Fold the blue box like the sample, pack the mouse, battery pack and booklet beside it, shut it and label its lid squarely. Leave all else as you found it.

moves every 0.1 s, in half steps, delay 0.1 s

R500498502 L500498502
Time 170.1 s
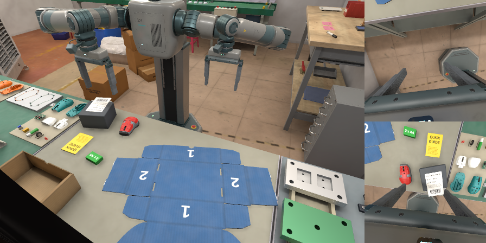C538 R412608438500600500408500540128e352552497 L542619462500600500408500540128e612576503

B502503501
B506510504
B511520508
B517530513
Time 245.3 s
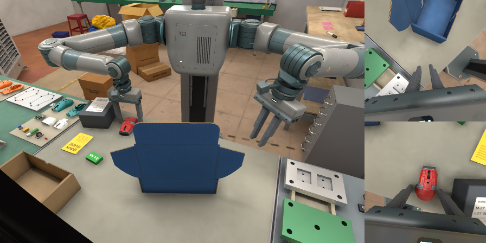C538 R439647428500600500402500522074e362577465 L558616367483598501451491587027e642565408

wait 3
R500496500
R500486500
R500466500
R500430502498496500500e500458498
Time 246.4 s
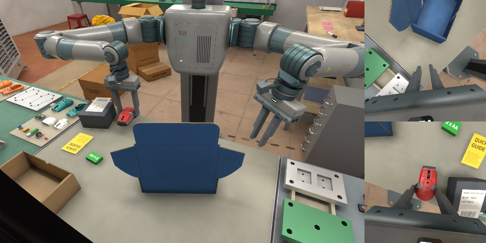C538 R440628427500600500402500519068e364565462 L558616367483598501451491587027e642565408

R575446428500492500500 L500498500
R593478415500492500500
R598492407500492500500
R600496408500494500500e596494395
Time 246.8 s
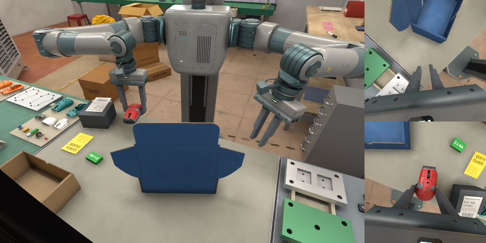C538 R454621414500600500401500514068e376562446 L558616367483598501451491587027e642565408

R600498408500494500500e601494402
R600498408498494500500e600494411
R600498408498492500500
R598498407498492500500
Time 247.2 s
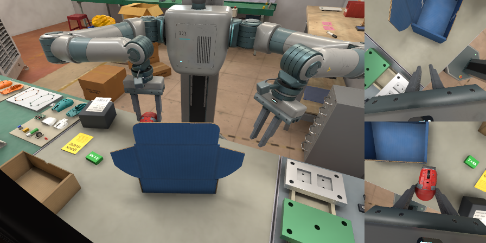C538 R468621400500600501401500511068e388561434 L558616367483598501451491587027e642565408

R599498405498492500500
R599498405496494499500
R599498405496494499500
R598500407496494499500
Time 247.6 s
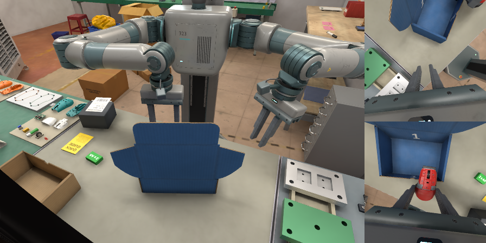C538 R485621384500600501400500507068e406560421 L558616367483598501451491587027e642565408

R598502409498492500500
R595510419
R587516432498494500500
R561514456
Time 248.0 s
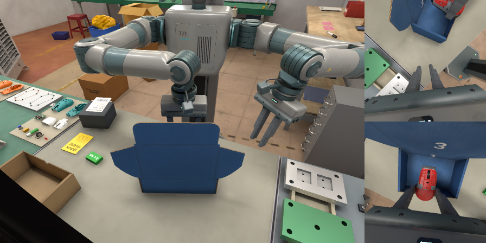C538 R503622368500600501400499503068e431561412 L558616367483598501451491587027e642565408

R532508476
hold
hold
hold
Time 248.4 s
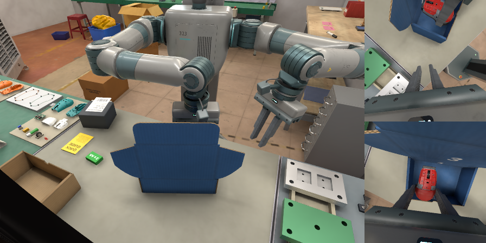C538 R507623365500600501400500502068e436561411 L558616367483598501451491587027e642565408

hold
hold
hold
R495496503
hold
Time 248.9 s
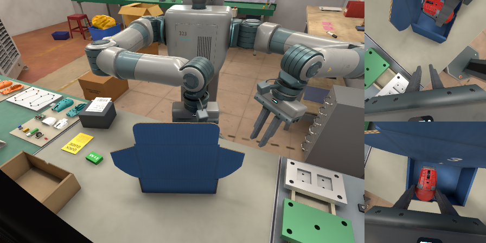C538 R507623365500600500400500502068e435561411 L558616367483598501451491587027e642565408

hold
hold
hold
R500538502
R500578500
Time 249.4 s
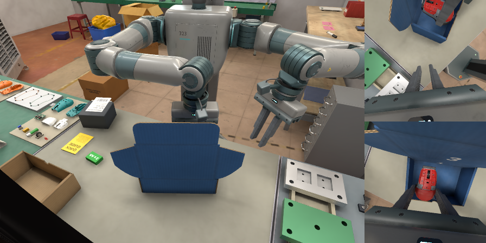C538 R507623365500600500400500502068e435562411 L558616367483598501451491587027e642565408

R500614498
R501616496
R500590498
R500556502
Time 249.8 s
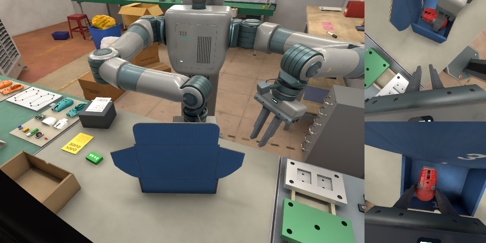C538 R507638364500600500400500502068e436570410 L558616367483598501451491587027e642565408

R497524504
R497508504
hold
hold
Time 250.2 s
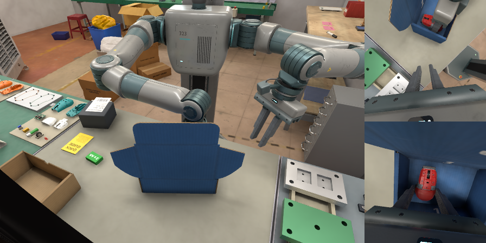C538 R507646364500600500400500502068e436574411 L558616367483598501451491587027e642565408

hold
R499498504500500500510
hold
hold
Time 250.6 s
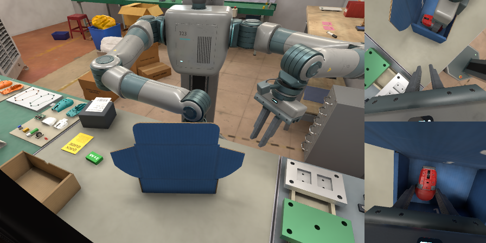C538 R507646364500600500400500502078e436575411 L558616367483598501451491587027e642565408

R500490502
R498452500
R498406500
R498370502
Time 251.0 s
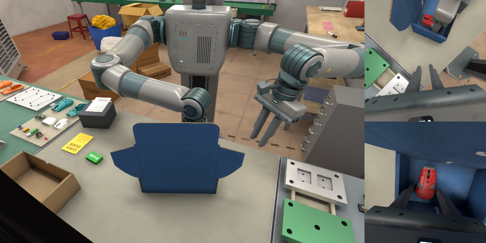C538 R507640364500600500400500502078e436571410 L558616367483598501451491587027e642565408

R491362509498500500514
R461394529500504500500
R426436548500508500500
R389474555500510500500
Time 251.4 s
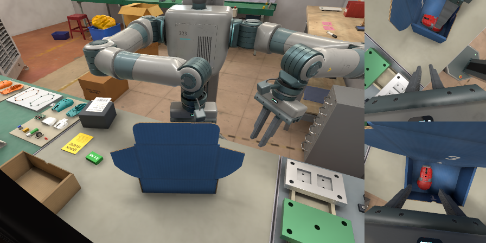C538 R503622368500600499400500504092e430561412 L558616367482598501451491587027e642565408

R369490550500510498500
R360498544500510498500
R359500540502512500500
R359502540502512500500e384502562
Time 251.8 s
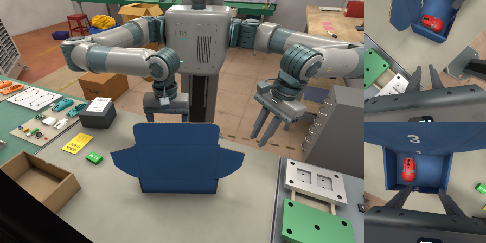C538 R481621375501600499400501510092e408561420 L558616367483598501451491587027e642565408

R359502538502512500500
R357502540502510500500
R357500540502510500500
R357500540502510500500
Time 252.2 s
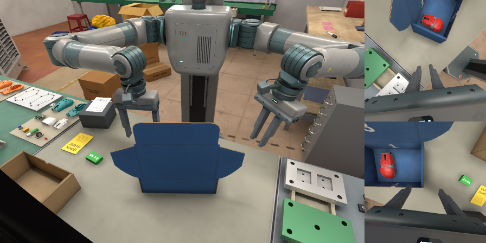C538 R461621380501600499401501515092e394561429 L558616367482598501451491587027e642565408

R359500538500512502500
R359500538500512502500
R359500538500512502500
R359500538502512500500e426502592
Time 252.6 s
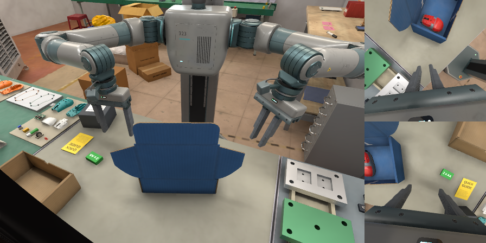C538 R435621387500600499403500522092e374563447 L558616367483598501451491587027e642565408

R359500538502512500500
R359500538500510500500
R359500538500510502500
R359504538500510502500
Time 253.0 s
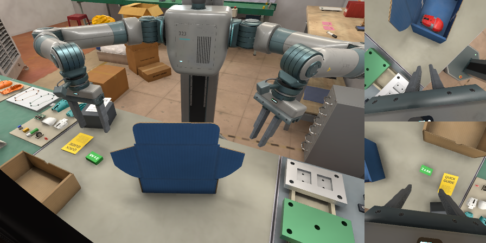C538 R414622392501600500404501528092e366563459 L558616367483598501451491587027e642565408

R366512535500512502500
R390540531500512500500
R420570521500512500500e477526545
R456598514500512500500e491532523
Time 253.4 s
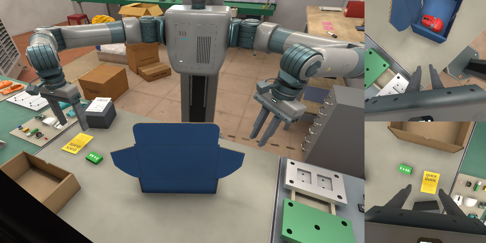C538 R392627398501600500406501535092e357567476 L558616367483598500451491587027e642565408

R481602507500510502500
R495576503
R502540502
hold
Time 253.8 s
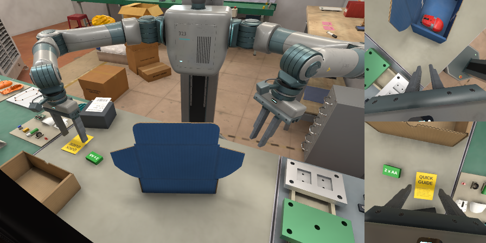C538 R389641398500600500408500539092e357571477 L558616367483598501451491587027e642565408

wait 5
R502498500
hold
hold
R502518500
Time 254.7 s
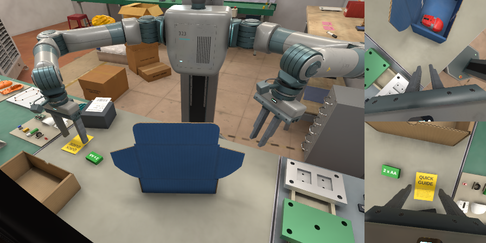C538 R390641398500600499408500539092e357571477 L558616367483598501451491587027e642565408

R500534500500498500500
R500540500
R500530500
hold
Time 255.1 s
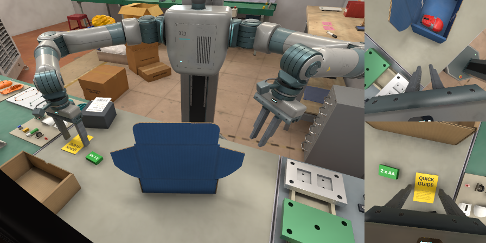C538 R389646398500600500408500538092e357573477 L558616367483598501451491587027e642565408

hold
hold
R500498502500500500478
R500498502
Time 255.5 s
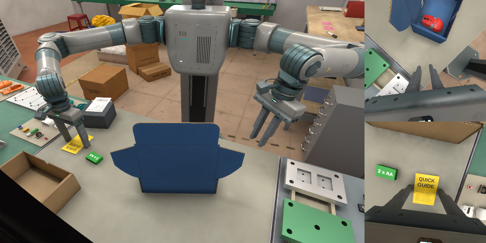C538 R390648398500600500407500538092e357574477 L558616367483598501451491587027e642565408

hold
R502498502
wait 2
R500496500
R500484500
R500466500500498500500
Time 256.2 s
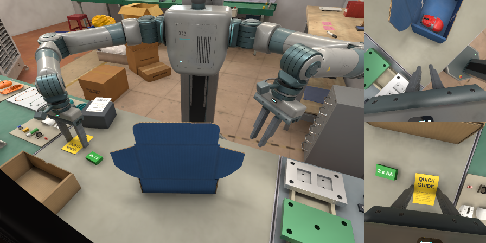C538 R390648398500600500407500538074e357574477 L558616367483598501451491587027e642565408

R502430502500496500500
R504396503500492500500
R512374500500490500500
R527374494500488500500
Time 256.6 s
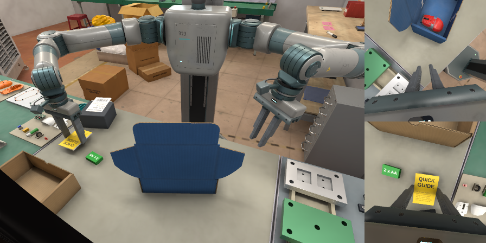C538 R390639398500600500407500536074e357571477 L558616367483598501451491587027e642565408

R561404483500486500500e521458453
R595440471500486500500
R618472465502486500500
R629488460502488500500
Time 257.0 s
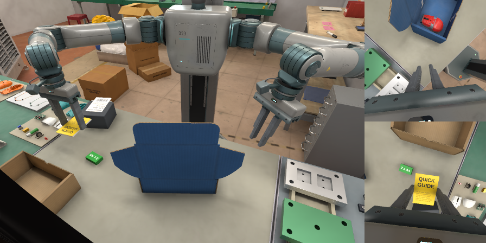C538 R400621395500600499404500528074e361563468 L558616367483598501451491587027e642565408

R633494461500488500500
R633498461500488500500
R633498463498488500500
R631498460498490500500e574492406
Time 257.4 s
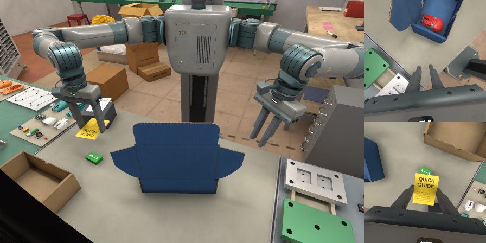C538 R421621388499600500402499521074e371563452 L558616367483598501451491587027e642565408

R631498460498490498500
R631496460500488498500
R633496461500488498500
R633496461500488500500
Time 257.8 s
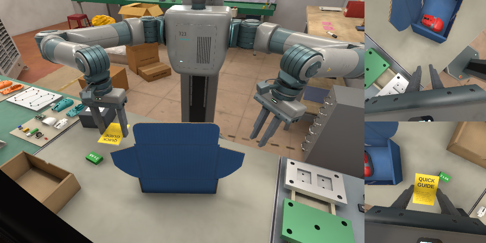C538 R443621381500600500401500515074e384561437 L558616367483598501451491587027e642565408

R631498460498488500500
R629498460498488500500
R626500456498488498500
R618504451498490498500
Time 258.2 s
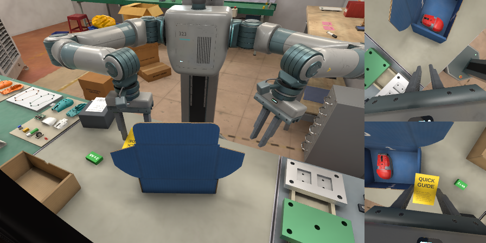C538 R462620375499600500400499509074e396561427 L558616367483598501451491587027e642565408

R602510438498490500500
R581514433498490500500
R550510449
R524506471
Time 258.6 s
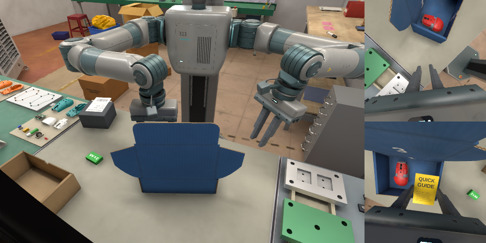C538 R481622364500600501400500503074e417562416 L558616367483598501451491587027e642565408

hold
hold
hold
hold
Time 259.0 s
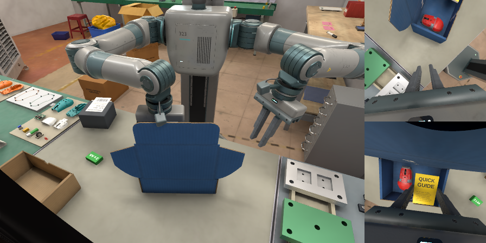C538 R483623361500600500400500502074e418562416 L558616367483598501451491587027e642565408

hold
hold
R495496503
hold
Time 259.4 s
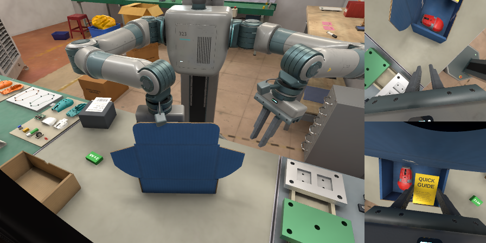C538 R483623361500600500400500502074e418562416 L558616367483598501451491587027e642565408

hold
hold
hold
R500540500
R500584498
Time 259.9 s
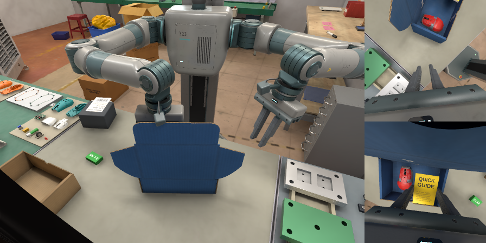C538 R483623361500600500400500502074e418562416 L558616367483598501451491587027e642565408

R500622498
R498626498e506568499
R500596500
R500560502
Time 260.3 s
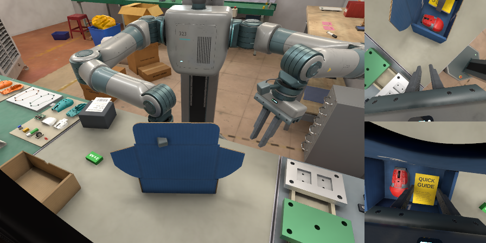C538 R483641360500600500400500502074e418571416 L558616367483598501451491587027e642565408

R500526502
hold
hold
hold
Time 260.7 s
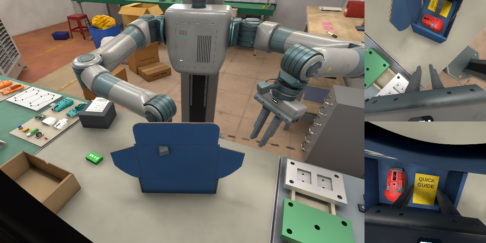C538 R483647360500600500400500502074e418575416 L558616367483598501451491587027e642565408

R497498504500502500510
R497498504500502500507
hold
R498490502
R500454502
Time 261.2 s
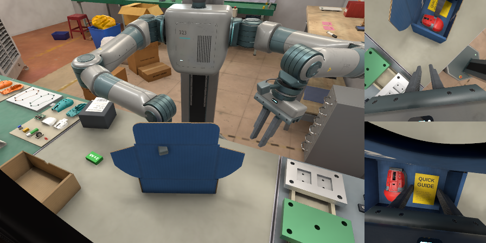C538 R483647360500600500400500503081e418575416 L558616367483598501451491587027e642565408

R500412500
R500378502
R493368507500500500492
R467388519500504500500
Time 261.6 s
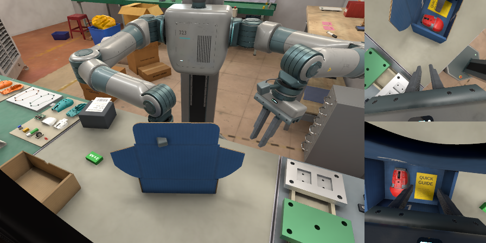C538 R483636360500600500400500503081e418569416 L558616367483598501451491587027e642565408

R435416533500510500500
R403454544500516500500
R382482547500520500500
R373498542500522500500
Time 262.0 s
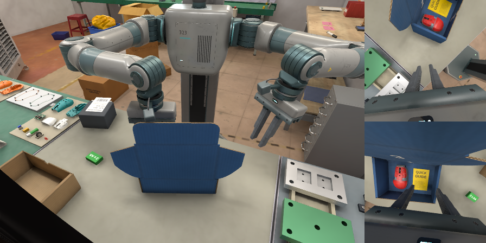C538 R475621364500600499400500507073e410561419 L558616367482598501451491587027e642565408

R368502533502522500500
R367502527502522500500
R365502525502522500500
R365502527500522500500
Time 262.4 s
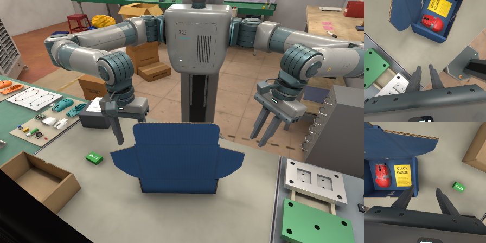C538 R451621370500600499402500521073e390562432 L558616367483598501451491587027e642565409

R363504526500522500500
R363504526500522500500
R367508525500524500500e438504566
R386528522500524500500
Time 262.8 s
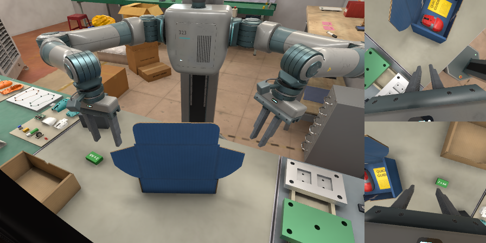C538 R429622374500600499406500533073e377563444 L558616367483598501451491587027e642565408

R409554517500524500500
R444580512500522500500
R471592506500520502500
R492570503500514502500
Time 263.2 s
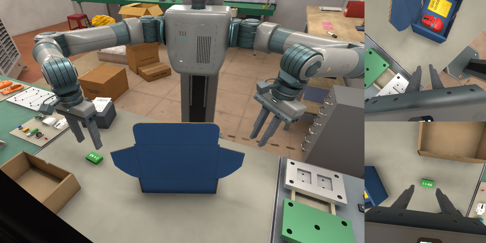C538 R415631377501600500411501545073e371568451 L558616367483598501451491587027e642565408

R500538502
R502510502500502500500
hold
R500498502
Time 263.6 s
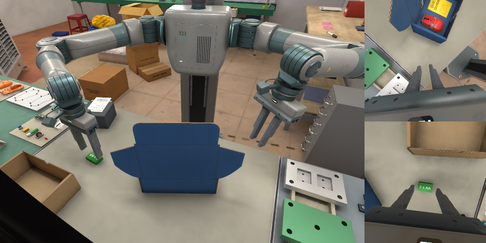C538 R414638377500600500413500549073e371570451 L558616367483598501451491587027e642565408

hold
R500514500
R498542500
R498558502
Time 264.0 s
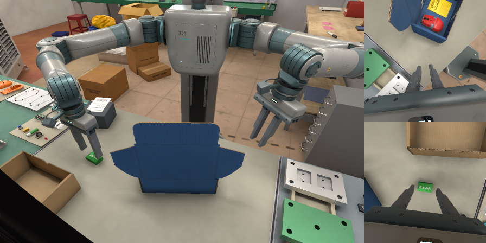C538 R414639377500600500413500549073e371571451 L558616367483598501451491587027e642565408

R498552502
R500530502
hold
R502502502500500500478
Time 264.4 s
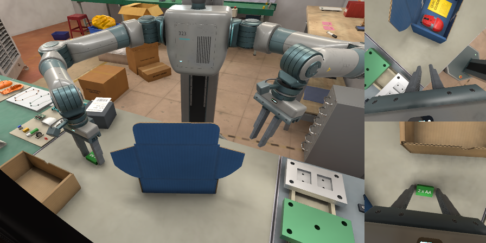C538 R414647377500600500413500549073e372575451 L558616367483598501451491587027e642565408

R501500504
hold
R500500502
R500500502500500500495
hold
R500492502
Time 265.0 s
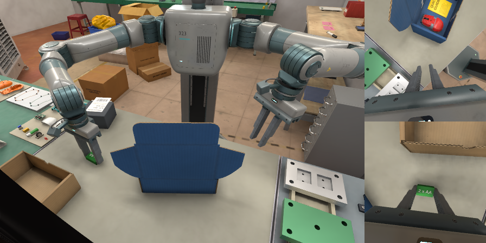C538 R414647377500600500413500549055e372575451 L558616367483598501451491587027e642565408

R500480502
R500448500500496500500
R500408500500490500500
R508378499500482500500e505440491 Le496502497
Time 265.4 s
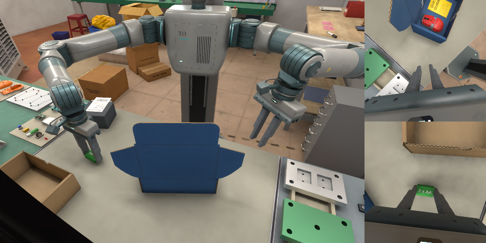C538 R414641377500600500412500548055e371572451 L558616367483598501451491587027e642565408

R525368498500478500500e515436480
R555388494500476500500e529442466
R593426487500476500500
R620464483500476502500
